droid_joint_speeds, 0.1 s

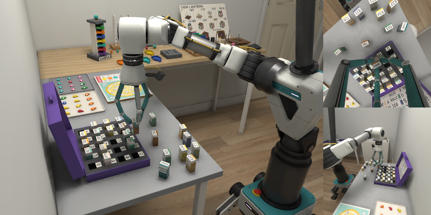R joints 134 39 -90 100 110 -101 42, 666 -156 119, -1 0 -100, 93 36 -1, 19, tips 0 -16 198, 13 8 198, -14 8 199. Torso joints 109. Base. Camera 947 534 594, -42 -76 -49, -88 47 3

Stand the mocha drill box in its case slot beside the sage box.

[-0.08, -0.33, 0.06, -0.24, -0.09, 0.02, -0.12, 0.98, 0.000, 0.000, 0.000, 0.000, 0.000, 0.000, 0.000, 0.000, 0.000, 0.000, 0.000, 0.000, 0.00]
